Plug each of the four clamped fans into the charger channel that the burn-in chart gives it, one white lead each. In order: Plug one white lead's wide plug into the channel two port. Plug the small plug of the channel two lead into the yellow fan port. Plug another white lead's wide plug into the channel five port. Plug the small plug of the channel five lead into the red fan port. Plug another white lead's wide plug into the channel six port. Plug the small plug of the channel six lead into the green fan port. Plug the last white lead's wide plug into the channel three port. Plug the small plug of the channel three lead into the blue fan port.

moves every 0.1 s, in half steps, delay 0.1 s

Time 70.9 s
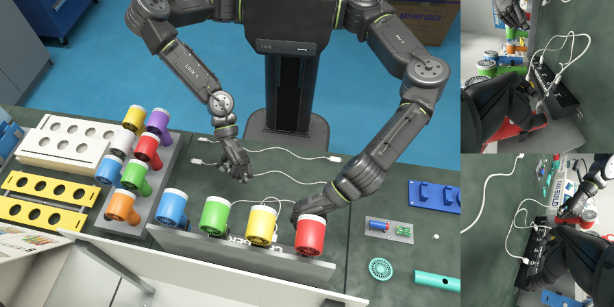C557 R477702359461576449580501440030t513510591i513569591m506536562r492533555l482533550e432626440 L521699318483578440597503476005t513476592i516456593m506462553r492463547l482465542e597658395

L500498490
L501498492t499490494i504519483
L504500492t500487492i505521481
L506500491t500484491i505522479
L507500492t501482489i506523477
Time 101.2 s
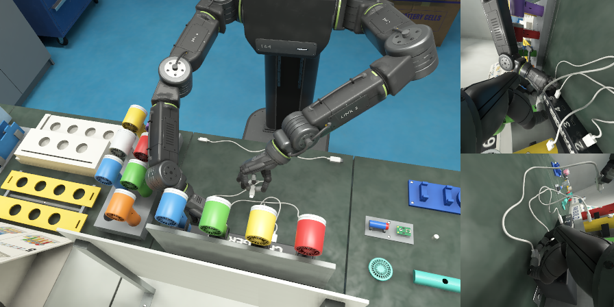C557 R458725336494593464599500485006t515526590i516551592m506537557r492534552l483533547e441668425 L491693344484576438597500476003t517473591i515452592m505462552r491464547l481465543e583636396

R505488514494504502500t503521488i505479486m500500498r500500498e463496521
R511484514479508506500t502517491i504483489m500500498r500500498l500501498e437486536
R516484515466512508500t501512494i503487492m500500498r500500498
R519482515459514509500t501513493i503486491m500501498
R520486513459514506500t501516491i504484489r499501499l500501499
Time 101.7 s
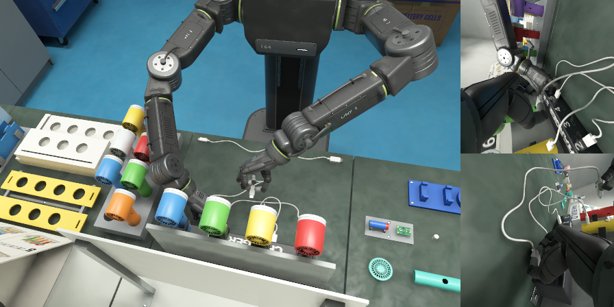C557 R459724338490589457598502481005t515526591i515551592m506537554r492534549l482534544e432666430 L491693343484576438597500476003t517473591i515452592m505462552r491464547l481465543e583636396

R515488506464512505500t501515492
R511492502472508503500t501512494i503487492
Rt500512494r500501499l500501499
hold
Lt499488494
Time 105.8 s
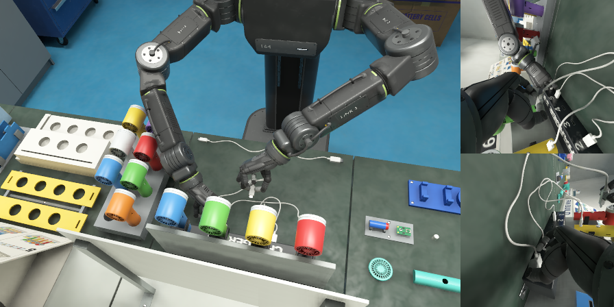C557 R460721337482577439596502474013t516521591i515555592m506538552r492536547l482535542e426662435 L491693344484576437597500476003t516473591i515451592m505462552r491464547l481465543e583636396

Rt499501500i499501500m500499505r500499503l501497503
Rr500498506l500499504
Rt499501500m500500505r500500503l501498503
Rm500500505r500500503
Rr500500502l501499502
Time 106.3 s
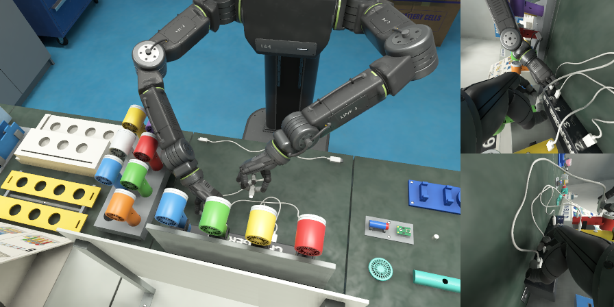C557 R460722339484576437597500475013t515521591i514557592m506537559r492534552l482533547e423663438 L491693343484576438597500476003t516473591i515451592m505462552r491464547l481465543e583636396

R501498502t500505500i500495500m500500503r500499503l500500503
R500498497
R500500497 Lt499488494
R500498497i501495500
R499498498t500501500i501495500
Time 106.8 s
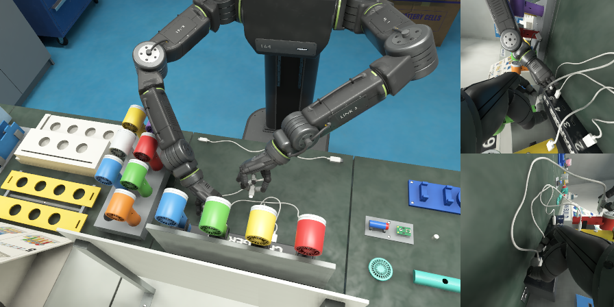C557 R460722339484576437597500476006t515526591i515552592m506537562r492534555l482533550e423663437 L491693344484576438597500476003t515473591i515451592m505462552r491464547l481465543e583636396

R499498498t500501500
R500498497t500502500i500498500
R501500494t500503500
R498500491t500504500
R497500490t501503498i501495498m500500499r500500499l500500499
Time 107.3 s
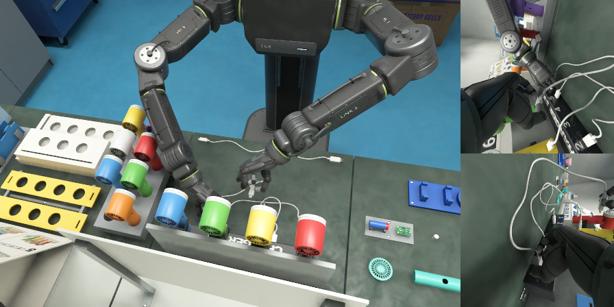C557 R460722338484576437597500476001t515528591i515548592m506537562r492534555l482533550e424664437 L491693344484576438597500476003t514472591i515451592m505462552r491464547l481465543e583636396

R497498490t500501500i500499500m499500500r499500500l500501500
R499498488t500501500l501500500
R498498487i499502501l500500501
R495498484t499500501i499503501
R494498482t498500501r501500500
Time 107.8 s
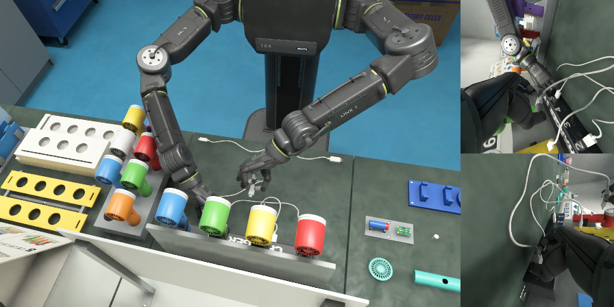C557 R460722336484577438597500476000t516531590i516546590m505537562r491534555l482533550e425666436 L491693344484576437597500476003t514472591i515451592m505462552r491464547l481465543e583636396

hold
hold
R494498485t499502499i500499501m500500499r500500499l501500499
Rt499506497i500496499m501500497r500500497l501500498
Rt499509496i501493498
Rm500500497l501500498
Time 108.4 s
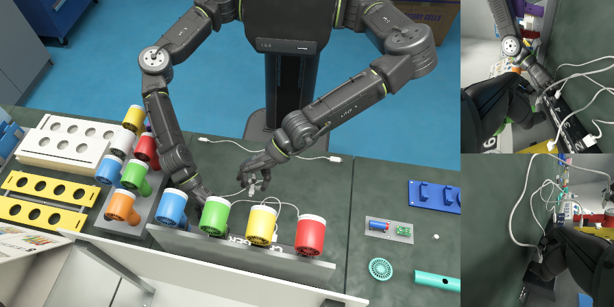C557 R460722336485576437597500476000t517533589i517546588m505537561r492534555l482533550e426667435 L491693344484576437597500476003t514472591i515451592m505462552r491464547l481465543e583636396

Rm500500497r500500498l500500498
Rr500500498e506520498
Rm500500497r500500498l500500498e506534498
R493498488r500500498l500500498e507552502
R493500488e509560506
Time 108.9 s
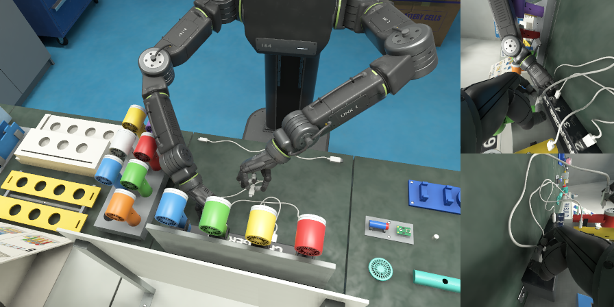C557 R460721335484576437597500476000t518534588i517545587m505537556r492533551l482533546e426669435 L491692344484576437597500476003t514472591i515451592m505462552r491464547l481465543e583636396

R496506495500500500500t498506498i500496500m500500498r500500498l500501498
hold
hold
Rt498507497m500501498r499501499l500501499 L496500498
hold
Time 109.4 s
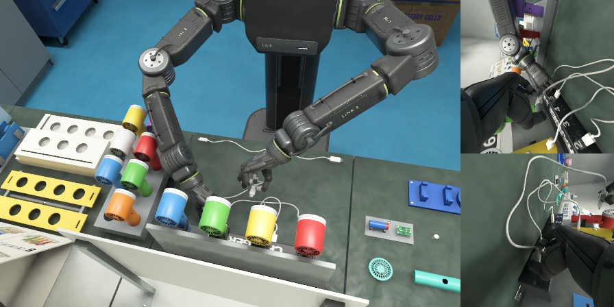C557 R460720335484575436597500476000t518534589i517544588m505537554r492533549l482534544e425670436 L492693344484576437597501476003t514472591i515451592m505462552r491464547l481465543e583636396

R496502498l500501499
Rt497504499i499498501r500501499e502486496
Rt497503499i499499501e504472495
R496500498500500500500t497502500i499500502r500501499e509454488
Rt498501500i500500502m500500501r500501500e512452486
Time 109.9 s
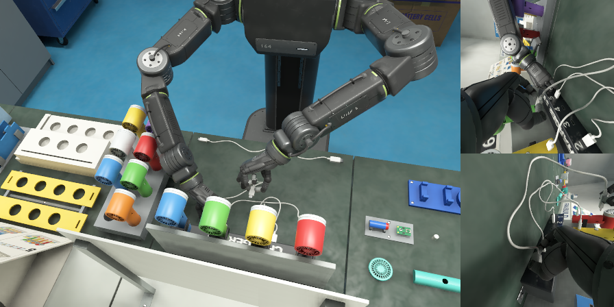C557 R460721336485576437597500477000t517534589i516544588m505538553r492535547l482535543e425668436 L491693343484577438597500476003t514472591i515451592m505462552r491464547l481465543e583636396

Ri500501502m500499502r500501501l500500501e515452484
R498496497t498500500m500499503r500500502l500499502e520458483 Le499504498
Rt497500500i499502502m500499503r500499503e521460484 Le499504498
Rm500500503r500499503l501499502e521468484
Rt497499500m500500503r500499503l501499502
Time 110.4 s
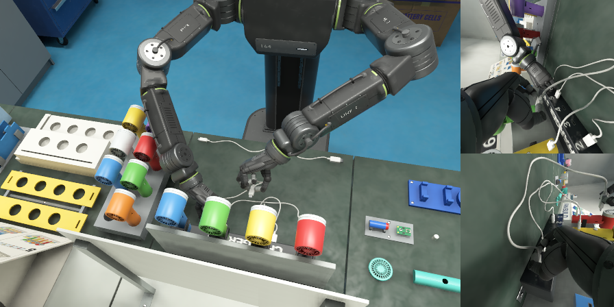C557 R460721336485576436597500477000t517533590i516545589m505537556r492535550l482534545e427659434 L491693344484576437597500476003t514472591i515451592m505462552r491464547l481465543e583636396

Rm500500503l501499502
Rm500500503r500500502l500500502
Rl500500502
hold
Ri499502503m500500501r500500501
hold
Rm500500501e499518498
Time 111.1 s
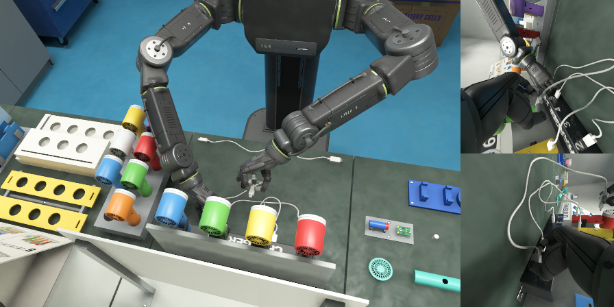C557 R460721336485576437597500477000t517533589i516544589m505537560r492534553l482533548e428656433 L491693344484576437597500476003t514472591i515451592m505462552r491464547l481465543e583636396

Re492530503
Re489542508 Le499506498
Re490546510
Rr500500501e490550510
Re491560512
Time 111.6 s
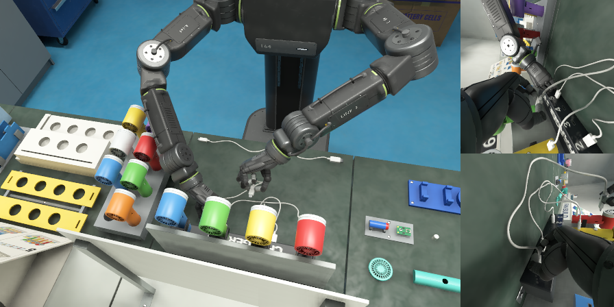C557 R460721336485576437597500477000t517532590i516544589m505537561r492534554l482533549e427660434 L491693344484576437597500476003t514472591i515451592m505462552r491464547l481465543e583636396

Re494564512
Re498566511
Re504570509
Re510574507
R498502497500500500500t497501500 L495504496
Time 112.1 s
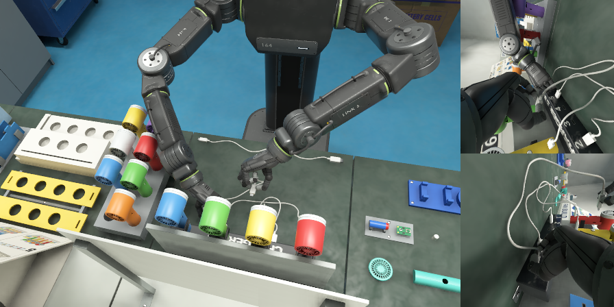C557 R461719336484575436597500477000t518531590i516545590m505537561r492534554l482533549e425670437 L492692344484576437597501476003t514472591i515451592m505462552r491464547l481465543e583636396

hold
hold
hold
Lt502488494
R497502500
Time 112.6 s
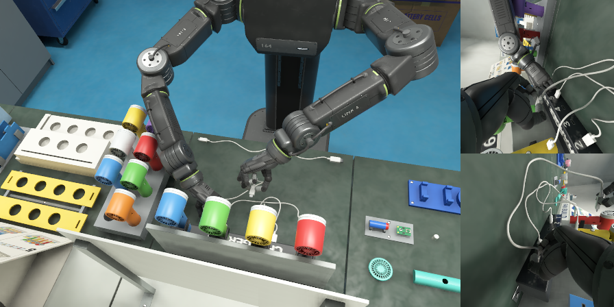C557 R461719336485575436597500477000t518532591i516545590m505537561r492534554l482533549e425670437 L492693344484576437597501476003t514472591i515451592m505462552r491464547l481465543e583636396

Re502486499
Re506468491
R499498498e509456488
Re514448485
Re515452484
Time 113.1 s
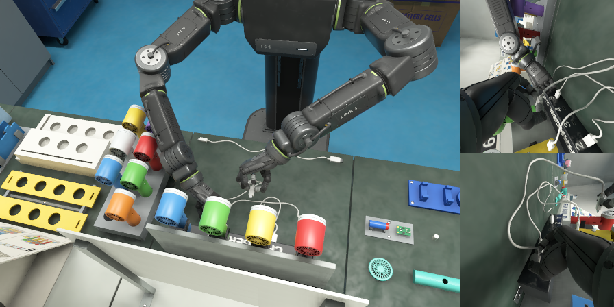C557 R461720336485575436597500477000t517532591i516545590m505537561r492534554l482533549e425666436 L491693344484576438597500476003t515472591i515451592m505462552r491464547l481465543e583636396

Rl500500501e518452484 Le500500500
Re520458487
R499496498e520464487
hold
hold
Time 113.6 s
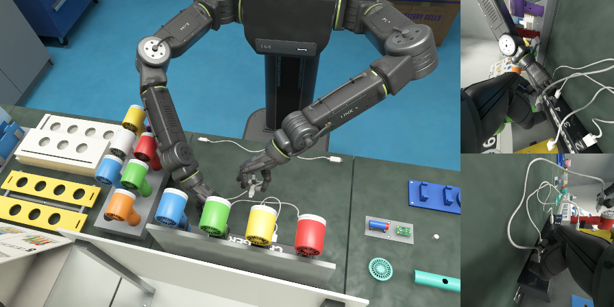C557 R461720336485575436597500477000t517532591i516545591m505537561r492534555l482533549e427657434 L491693344484576438597500476003t515472591i515451592m505462552r491464547l481465543e583636396

hold
hold
hold
R500494503m500500501
R500490507t497497500i499505501
R501478512t497492500i499509501r500499501
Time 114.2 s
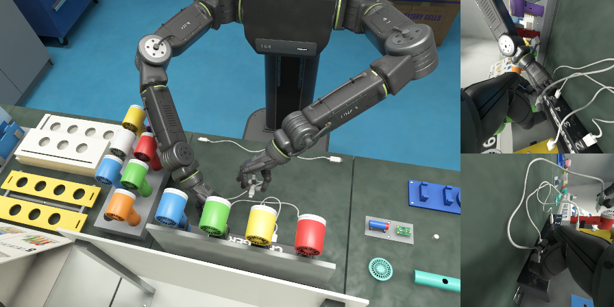C557 R461720336485575436597500477000t517532591i516545591m505537561r492534555l482533549e428655433 L491693343484576438597500476003t515472591i515451592m505462552r491464547l481465543e583636396

R504466515t497490501i498511501m500500501e490482510
R503452518t498491500i499508500e485478516
R503446520t499496500e483476518
R500442523t500499499e481472522
R498444524e481472522
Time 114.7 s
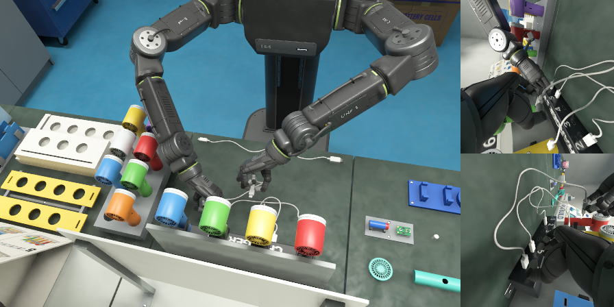C557 R461712339484575436597500477013t514522591i514557592m505537562r492533556l482533550e425650436 L491693344484576438597500476003t515472591i515451592m505462552r491464547l481465543e583636396

R497452525
R497460522
R498474517
hold
hold
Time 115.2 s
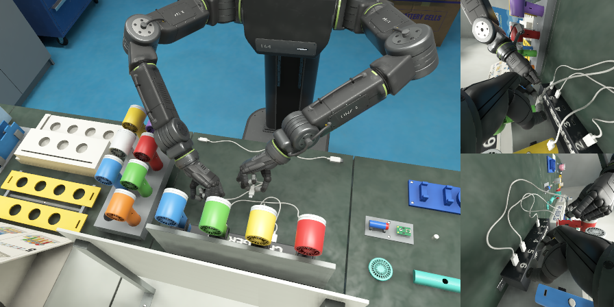C557 R460704343484575436597500477012t514522590i514557592m505537562r492533556l482533550e422644441 L491693344484576438597500476003t515472591i515451592m505462552r491464547l481465543e583635396

hold
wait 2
R502526493t500499500e502538489
R502556486502502499500
R500578480
R501578482502504499500
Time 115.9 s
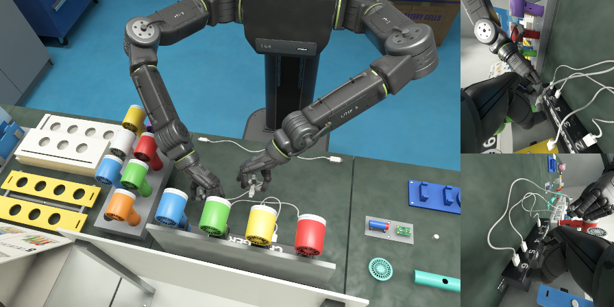C557 R460707342485575436597500477013t514522590i514557592m505537562r492533556l482533550e422648440 L491693344484576437597500476003t515472591i515451592m505462552r491464547l481465543e583636396

R500566487502502499500
R502550493
R500530497
hold
R501504502
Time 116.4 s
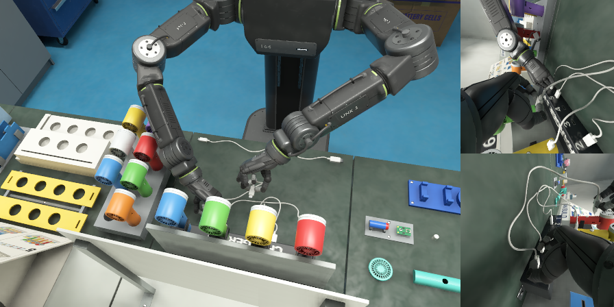C557 R460720339484577438597500475013t514521590i514557592m505537562r492533556l482533550e424658437 L491693343484576438597500476003t515472591i515451592m505462552r491464547l481465543e583635397

hold
hold
hold
Re506492495 Le499506498
Re510486493
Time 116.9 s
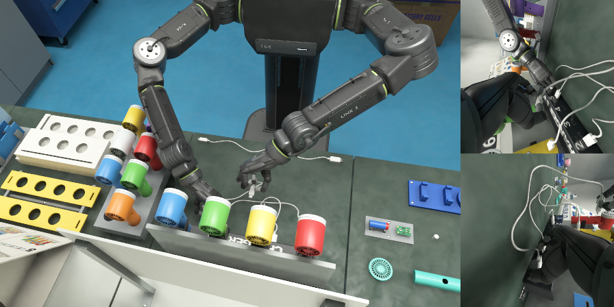C557 R460721339484576437597500475013t514521590i514557592m505537562r492533556l482533550e424659437 L491693343484576438597500476003t515472591i515451592m505462552r491464547l481465543e583636397

Re516474488
hold
Re517474490
hold
hold
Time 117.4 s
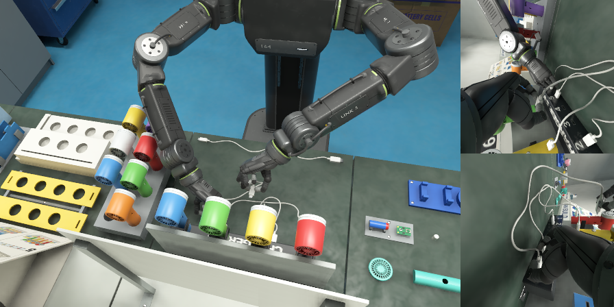C557 R460721339485576437597499476013t514521590i514557592m505537562r492533556l482533550e426655435 L491693343484576438597500476003t515472591i515451592m505462552r491464547l481465543e583635396

hold
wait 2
R500498500t500503500i500497500
Rt500505500i500495500
R500498497
R500498497i501495500e502516496
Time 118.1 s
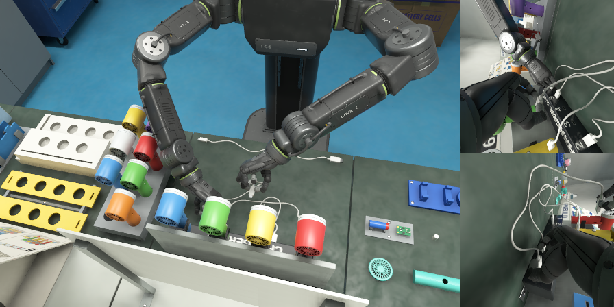C557 R460721339484576437597500475010t514523590i514555592m505537562r492533556l482533550e427653435 L491693343484576438597500476003t515472591i515451592m505462552r491464547l481465543e583636397

R500500497t500502500i501495500e502514499
R500500497e502514499
R499500496t500502500i500497500e503514498
R498500494t500502500e504520495
R498502491t500502500e505522496
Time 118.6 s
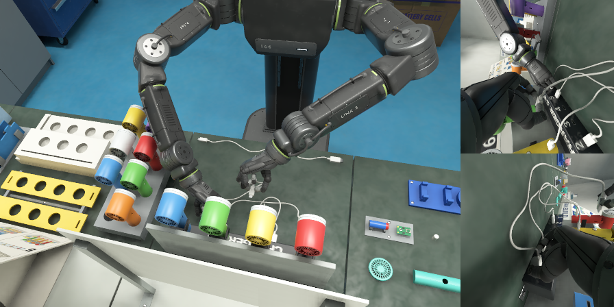C557 R460721338484576437597500476003t514527591i516549592m505537562r492533556l482533550e427655434 L491693343484576438597500476003t515472591i515451592m505462552r491464547l481465543e583635397

R497504490t500500499i500498499e506524495
R496502485t500505497i501493497m500500499r500501498l500500499e510524493
R494502482t501510495i502489495m500500497r500500497l500500498e512526489
R493502480t501512494i502490495e512526489
R491502479t500510496i501492497m500500497r500500498l501500498e513526490 Le498508497
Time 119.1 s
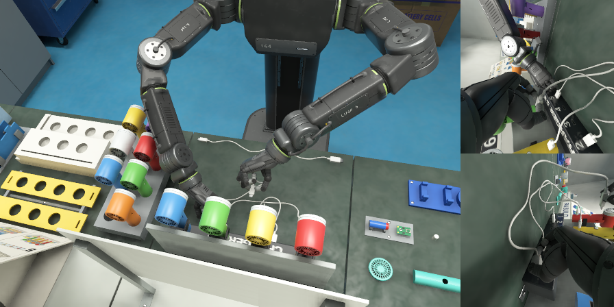C557 R460722336485577438597500476000t516531589i516543589m506537561r492534554l482533549e428658434 L491692344484576437597500476003t515472591i515451592m505462552r491464547l481465543e583636397

Rt499506498i500496499m500500497r500500498l501501498e511518492
R491500482t499504500i500497501r500500498
Rt499502501i500498502m500500497r500500498l500500498
Rt498501501i500499502r500500498l500500498
Rm500500497r500500498
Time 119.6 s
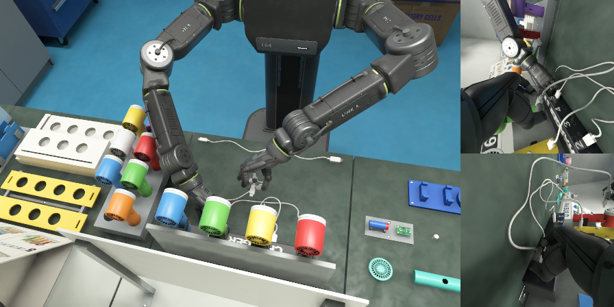C557 R460722335485577437597500476000t517534587i517542587m506537556r492534551l482534546e428661433 L492692344484576437597500476003t515472591i515451592m505462552r491464547l481465543e583636396

Rt498500501r500500498l500500498
R490498487t498499502i500501503m500500499l500500499
R492498493t498495503i499506504m500500503r500500502l500500501
R495498496t497490505i498513505m500500505r500500503l500499503e496504505
R496498498t497488504i498514505m500500505r500500506l500499506e498508504
R497496500t496487504i497515505m500500505r499501504e495508506
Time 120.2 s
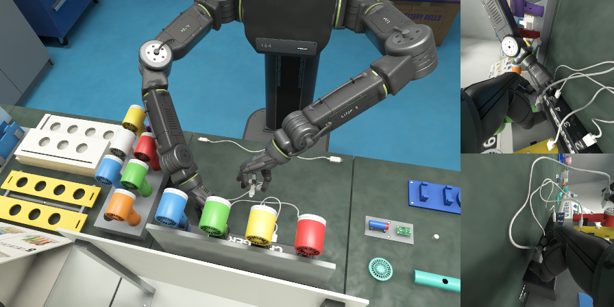C557 R460722336484576437597500476000t517531588i517546588m506537558r492533551l482533546e428660433 L491693344484576437597500476003t515472591i515451592m505462552r491464547l481465543e583636396

R500494503t496489502i497514504m500500504e495504506
R503486508t499497500i497513504r500500502e492498506
R506474511t500501500i496512504e490488507
R506460518i499503502
R504444525i500496500
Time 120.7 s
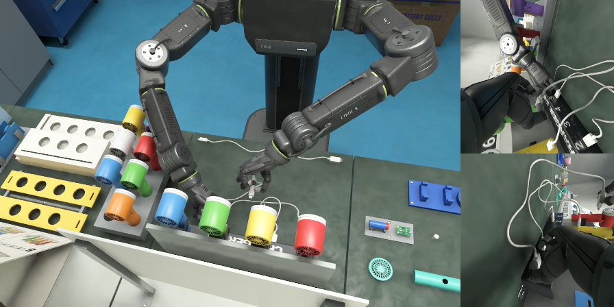C557 R460720336484576437597500476016t514521591i513563593m506537562r492534555l482533550e426660435 L491693343484577438597500476003t515472591i515451592m505462552r491464547l481465543e583636396

R502436529i501494499
R500434530i501495499
R498440527
R497448525
R497462520
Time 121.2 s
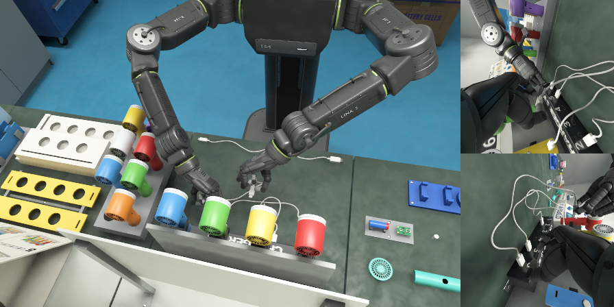C557 R460708341484576437597500475012t514522591i514557592m506537562r492533556l482533550e422651439 L491693344484576438597500476003t515472591i515451592m505462552r491464547l481465543e583636396

R500476513
hold
hold
hold
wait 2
Re497516500
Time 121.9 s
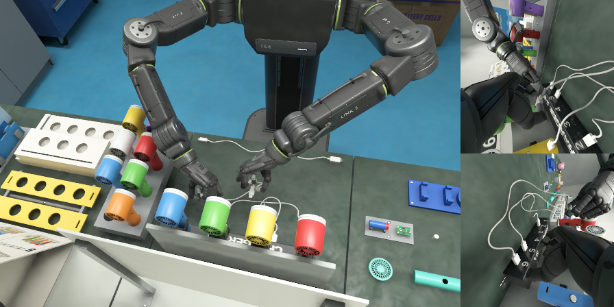C557 R459704343484576437597500475012t514522591i514557592m506537562r492533556l482533550e420647442 L491693343484576438597500476003t515472591i515451592m505462552r491464547l481465543e583636396

Re491534502
Re488546504
R499498506498504501500t500499500i500501500e486544508
R501492527500516503500e485500516
R501486554501532502500e483450530
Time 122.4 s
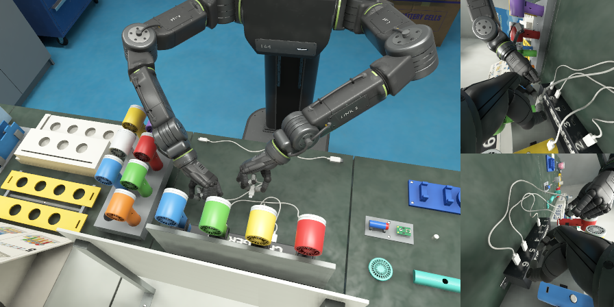C557 R459705344484576438597500474012t514522591i514557592m506537562r492533556l482533550e418652443 L491693343484577438597500476003t515472591i515451592m505462552r491464547l481465543e583636396

R506480578500542500500e480432540
R506478588499548498500
R506482588499550498500e469486546
R503484583499552498500e472504539 L498500501
R499488578499552498500e479508529 L488502497
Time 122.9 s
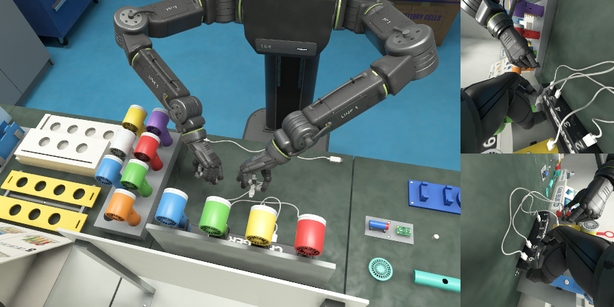C557 R459702359466576445585501448013t514521591i514558592m506537562r492533556l482533550e413645451 L491693344484576438597500476003t515472591i515451592m505462552r491464547l481465543e583636396

R497492575499554498500 L477504493
R494496575500554500500 L464506489
R494498575500554500500 L456506485
R495500576500552500500 L452508483t502487493i503513491
R495500576500552500500 L452508483t502485492i503515489
